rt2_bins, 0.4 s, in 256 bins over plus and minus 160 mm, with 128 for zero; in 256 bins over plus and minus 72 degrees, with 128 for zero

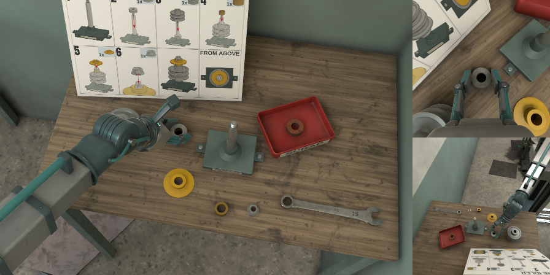R 403 662 23, 41 48 -78, 76 -64 0, 41. Base. Camera 548 203 1008, -7 42 -91, 99 17 0

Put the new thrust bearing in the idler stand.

0 145 124 183 128 128 128 167 128 128 128
